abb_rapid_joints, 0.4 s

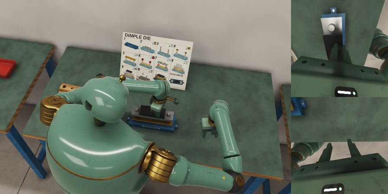R joints 41 57 -30 115 126 -143 -115, 406 -343 171, 0 0 -100, 51 -86 0, 49. L joints 69 0 -74 84 108 -128 -145, 423 -57 132, 0 0 -100, -100 -4 0, 12. Torso joints 391. Base. Camera -340 -391 1352, 54 29 -79, 48 -88 0
T_ROB_R: MoveAbsJ [40.7,57.0,-29.5,115.1,126.0,-142.8,-114.8], vmax, fine, tool0;
T_ROB_R: g_MoveTo 49.2;
T_ROB_L: MoveAbsJ [69.2,0.4,-73.7,84.2,108.1,-127.7,-145.0], vmax, fine, tool0;
T_ROB_L: g_MoveTo 12.3;
Set_torso [390.7];
Set_base [0.0,0.0,0.0];

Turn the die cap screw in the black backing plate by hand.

T_ROB_R: MoveAbsJ [40.8,57.0,-29.5,115.0,126.0,-142.8,-114.8], vmax, fine, tool0;
T_ROB_L: MoveAbsJ [68.9,0.3,-73.4,84.0,107.8,-127.9,-147.6], vmax, fine, tool0;
T_ROB_L: g_MoveTo 22.4;
Set_base [0.0,0.1,0.0];
